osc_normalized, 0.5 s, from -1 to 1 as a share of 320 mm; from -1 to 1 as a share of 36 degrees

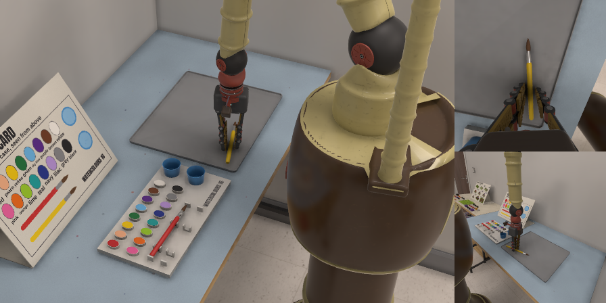R 397 -220 28, 0 0 -100, -99 -11 0, 23. Base. Camera 63 1256 1284, 17 -74 -65, -97 -23 1

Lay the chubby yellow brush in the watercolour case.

[-0.002, -0.001, -0.010, 0.000, 0.000, 0.000, 0.87, 0.000, 0.000, 0.000]
